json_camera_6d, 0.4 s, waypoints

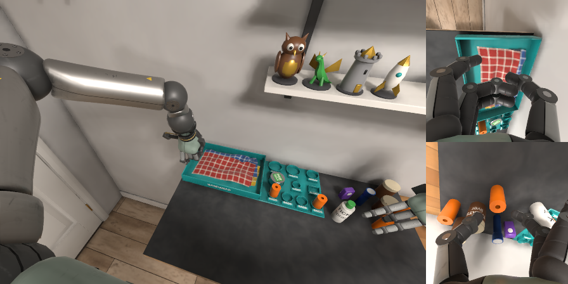R 564 230 564, -5 55 83, -98 15 -16, 46, tips 0 -33 145, 23 102 129, 0 31 147, -23 102 129. L -68 47 721, 10 48 87, 30 -85 44, 0, tips 0 22 137, 23 -32 146, 0 20 110, -23 20 110. Base. Camera 648, 0 -72 -69
{"right": {"position": [0.564, 0.230, 0.564], "rotation": [0.209, 0.823, -0.528, -0.976, 0.146, -0.160], "gripper": 0.046, "thumb": [0.000, -0.033, 0.145], "index": [0.023, 0.102, 0.129], "middle": [0.000, 0.031, 0.147], "ring": [-0.023, 0.102, 0.129]}, "left": {"position": [-0.068, 0.047, 0.721], "rotation": [-0.949, -0.215, 0.229, 0.298, -0.848, 0.438], "gripper": 0.000, "thumb": [0.000, 0.022, 0.137], "index": [0.023, -0.032, 0.146], "middle": [0.000, 0.020, 0.110], "ring": [-0.023, 0.020, 0.110]}, "base": [0.000, 0.000, 0.000]}

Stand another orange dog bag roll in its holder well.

{"right": {"position": [0.561, 0.253, 0.586], "rotation": [0.209, 0.818, -0.536, -0.976, 0.144, -0.162], "gripper": 0.046, "thumb": [0.000, -0.033, 0.145], "index": [0.023, 0.102, 0.130], "middle": [0.000, 0.031, 0.147], "ring": [-0.023, 0.102, 0.129]}, "left": {"position": [-0.067, 0.047, 0.721], "rotation": [-0.949, -0.215, 0.230, 0.298, -0.848, 0.438], "gripper": 0.000, "thumb": [0.000, 0.023, 0.137], "index": [0.023, -0.033, 0.146], "middle": [0.000, 0.020, 0.110], "ring": [-0.023, 0.020, 0.111]}, "base": [0.000, 0.000, 0.000]}
